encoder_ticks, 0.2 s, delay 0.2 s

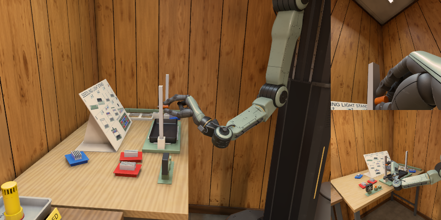R joints -10 0 74 -118 -84 143, 561 -143 211, 68 -72 -13, -28 -42 87, 10, tips 19 39 149, 31 68 151, 8 68 150, -13 52 68. Torso joints 769. Base. Camera 1021 808 489, -41 -87 -27, -91 42 1
1931,2044,2892,710,1088,3672,10,19,39,149,31,68,151,8,68,150,-13,52,68,769,0,0,2048

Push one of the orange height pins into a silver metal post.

1932,2045,2891,710,1089,3673,24,20,32,148,31,79,149,8,77,149,-13,50,73,769,0,0,2048
